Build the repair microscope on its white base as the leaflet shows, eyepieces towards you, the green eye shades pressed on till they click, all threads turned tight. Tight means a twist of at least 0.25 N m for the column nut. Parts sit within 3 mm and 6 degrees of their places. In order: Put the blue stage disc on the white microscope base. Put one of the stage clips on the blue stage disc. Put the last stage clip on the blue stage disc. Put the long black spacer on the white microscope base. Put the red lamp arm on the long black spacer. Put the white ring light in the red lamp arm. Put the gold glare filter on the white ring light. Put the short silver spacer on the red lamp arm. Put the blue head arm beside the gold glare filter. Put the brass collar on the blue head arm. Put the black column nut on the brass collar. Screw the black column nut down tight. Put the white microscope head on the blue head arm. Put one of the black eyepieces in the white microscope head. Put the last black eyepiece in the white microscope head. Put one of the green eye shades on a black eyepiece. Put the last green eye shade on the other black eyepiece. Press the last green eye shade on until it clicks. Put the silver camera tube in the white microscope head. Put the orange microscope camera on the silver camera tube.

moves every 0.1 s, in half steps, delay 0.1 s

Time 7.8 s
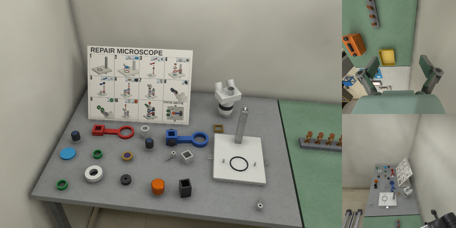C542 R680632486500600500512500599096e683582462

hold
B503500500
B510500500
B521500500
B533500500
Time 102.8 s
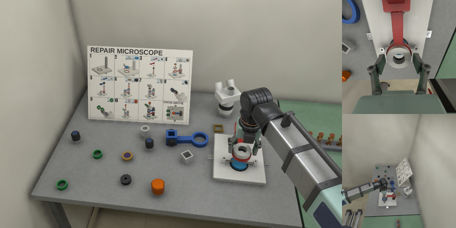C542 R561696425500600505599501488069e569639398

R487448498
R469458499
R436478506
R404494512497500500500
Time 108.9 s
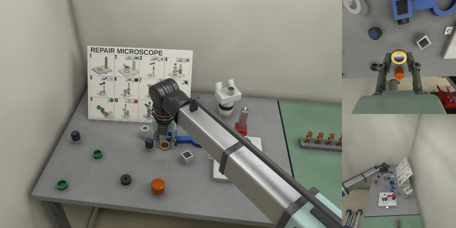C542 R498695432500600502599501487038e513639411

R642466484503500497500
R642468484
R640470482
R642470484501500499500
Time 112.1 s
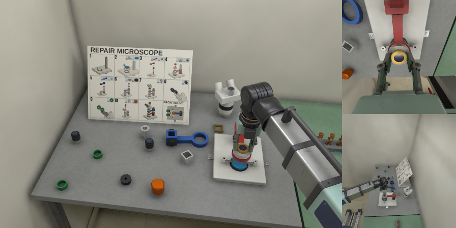C542 R561691425501600505599500487038e569636399

hold
hold
hold
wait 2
R500480500500498500500
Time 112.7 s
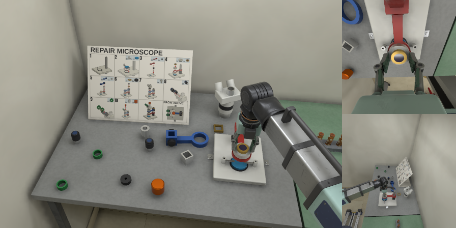C542 R561691425501600505599500487049e569636399

R497462497500494500500
R486450500500490500500
R467454503499484499500
R436466511497476500500
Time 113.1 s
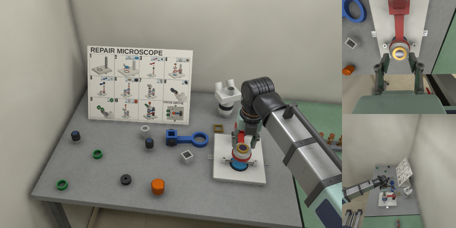C542 R560686425500600505600500491049e569632399

R406478518497468500500
R386496520496460498500
R378512522496456498500
R381532523496456498500
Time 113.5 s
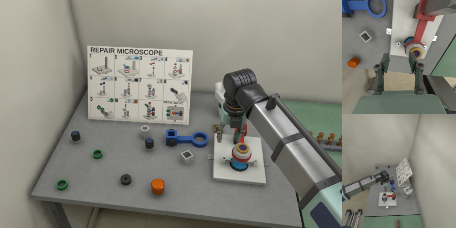C542 R546682428501600503600499509049e558628402

R385548521497456500500
R391560519497456500500
R398570517499458501500
R413572516499462501500
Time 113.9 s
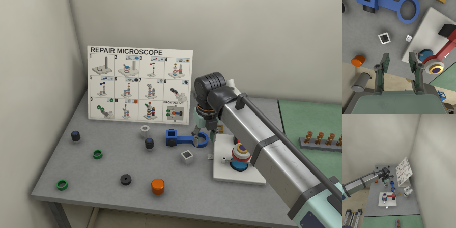C542 R527690431501600501594499534049e540634408

R432570512499468501500
R457562507499476501500
R479554501499484501500
R494536500
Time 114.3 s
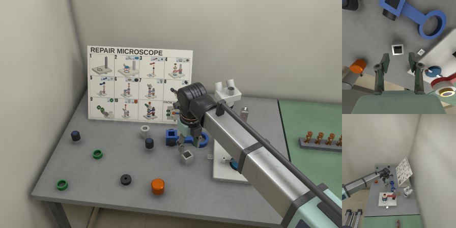C542 R516702433500600500587500550049e529644411

hold
hold
hold
hold
R499516501500500500503
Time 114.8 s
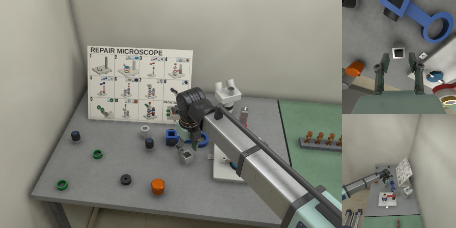C542 R516705433500600500586500552049e529648412

R499534501
R499544501
R499542501
R500528500
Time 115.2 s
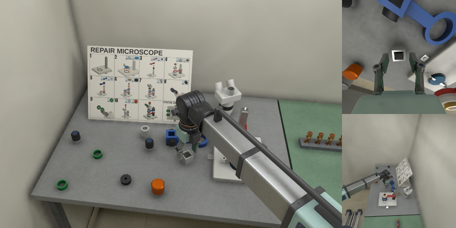C542 R515710433500600500586500552052e528653412

hold
hold
hold
R500500500500502500460
R500500500500502500460
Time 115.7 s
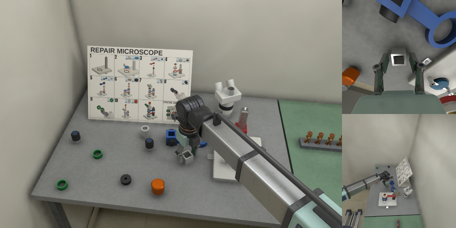C542 R516713433500600500586500552052e529654412

R500500500500500500460
hold
hold
R500500500500500500460
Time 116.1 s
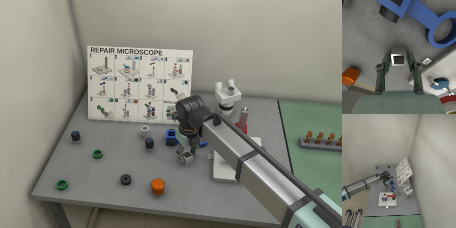C542 R515713433500600500586500552034e528654412

R500500500500500500490
R500500500500500500490
R500500500500500500490
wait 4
R500476500500502500500
R501450501500504500500
R510422504500510500500
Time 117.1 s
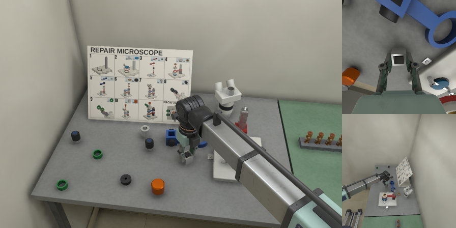C542 R515712433500600500586500551033e529654412

R522406509500516500500
R541396517500522500500
R555390520500526500500
R564386524500530500500
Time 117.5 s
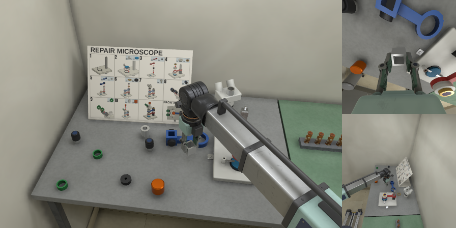C542 R518698435500600500589500545033e531642413

R567386527500532500500
R571388529499534499500
R574392529499534499500
R581398530499534499500
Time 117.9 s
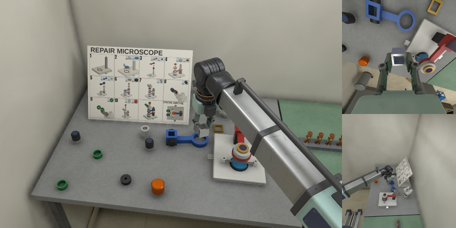C542 R529679439499600500596500528033e541625416

R588404535500534500500
R598418539500534500500
R604432542500534500500
R606450542500530500500
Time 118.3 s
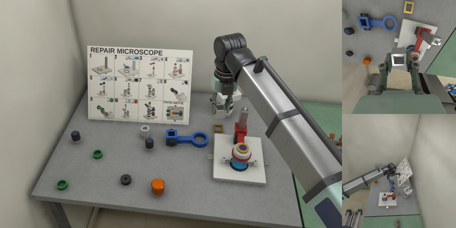C542 R543663444500600500600500509033e553611422

R602468541501526499500
R587488533501520499500
R567506524500516497500
R541526517499512499500
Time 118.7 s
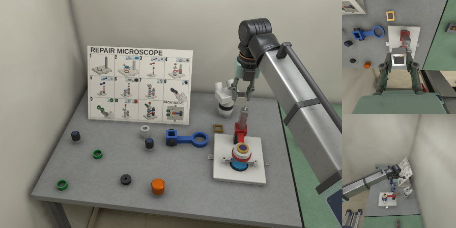C542 R560656451500600500600500493033e567606428

R520536509500508500500
R506530503500506500500
hold
R499506499
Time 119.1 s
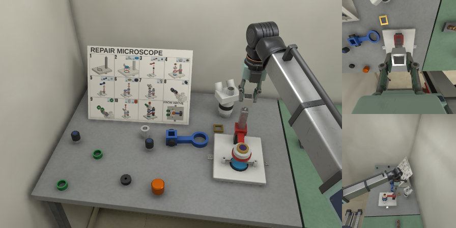C542 R565661453500600500599500487033e571610429

R500502500
hold
hold
R500506500
R499514499
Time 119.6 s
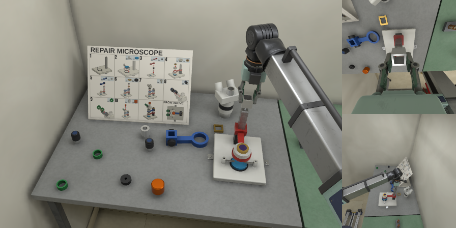C542 R565662453500600500599500487033e571610429

R499522499
R499524499
R500526500
R500526500
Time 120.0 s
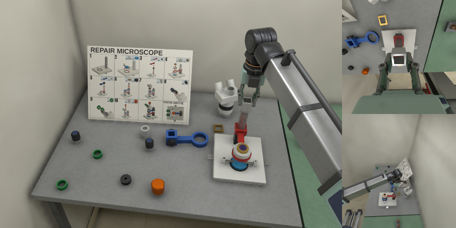C542 R565665453500600500599500487033e571613429

R500526500
R500528500
R501538499
R500548500
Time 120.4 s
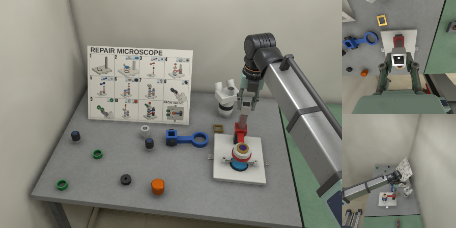C542 R565670453500600500599500487033e571617429

R500562500
R500572500
R500572500
R500560500
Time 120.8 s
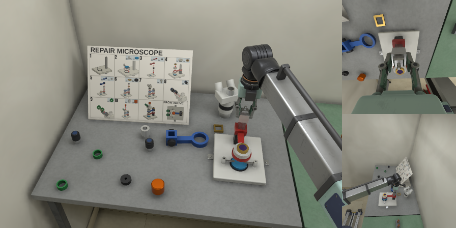C542 R565680453500600500599500487033e571625429

R500544500
R500530500
R500520500
R500512500
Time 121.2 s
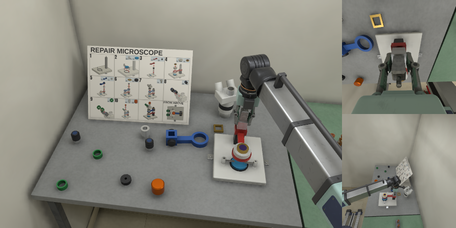C542 R565688453500600500599500487033e571633429

hold
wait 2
R500500500500500500500
hold
hold
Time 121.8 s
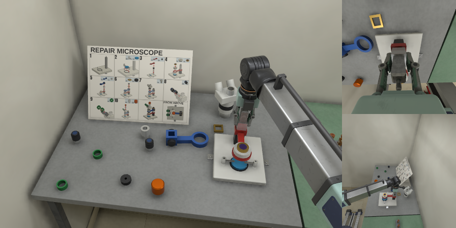C542 R565688453500600500599500487033e571633429

hold
hold
hold
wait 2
R500500500500500500510
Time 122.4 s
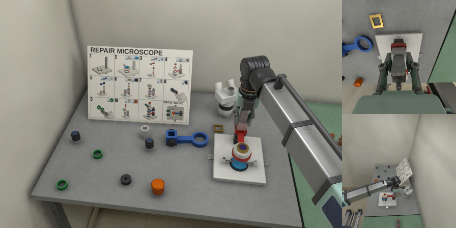C542 R565688453500600501599500487033e571633428

hold
hold
hold
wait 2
R500476500
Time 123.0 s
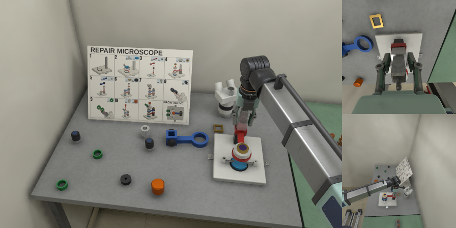C542 R565688453500600501599500487043e571633428

R500448500
R500414500
R501394499500498500500
R500394500500494500500
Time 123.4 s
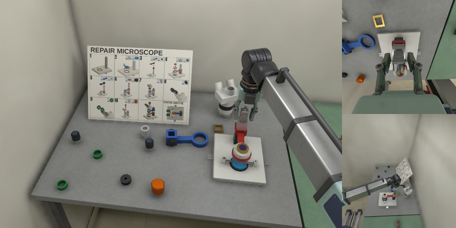C542 R565679453500600501599500487043e571627428

R497408503500488500500
R487438518500480500500
R474466539499470499500
R454496568499456499500
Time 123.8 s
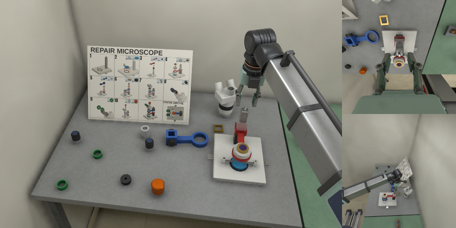C542 R564665454500600501600500494043e571614429

R436514589500444500500
R412524590500432500500
R391524577500424500500
R374520548500420500500
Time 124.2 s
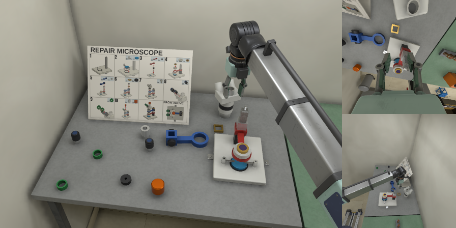C542 R553666467500600500597500526043e562613442

R368520526500418500500
R373538500500416500500
R382562480500416500500
R403588462500416500500
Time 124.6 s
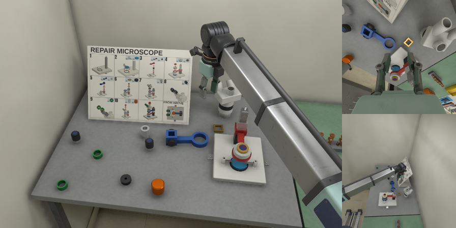C542 R532671472501600500574500567043e543617449

R421602451500418503500
R435612446500420503500
R445616445499424501500
R455612449500432500500
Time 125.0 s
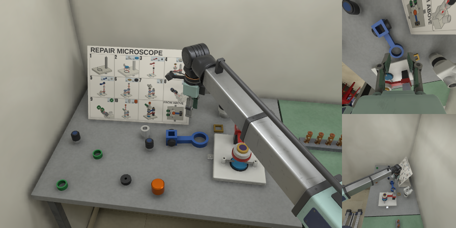C542 R518690463500600500531500595043e529635440

R464602460500442500500
R477586473500456500500
R489568486500470500500
R496542496
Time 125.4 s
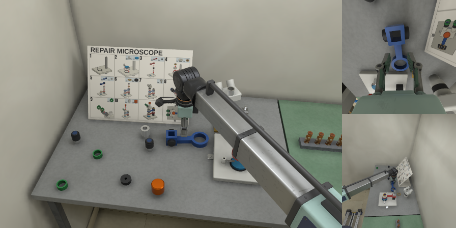C542 R513704458500600500504500600043e525646436

R499520499
hold
hold
hold
R500518500500498500497
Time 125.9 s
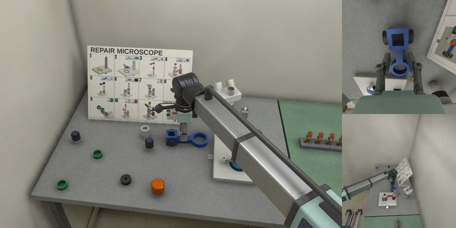C542 R513708457500600500500500600043e525651435

R500534500
R500546500
R500542500
R500528500
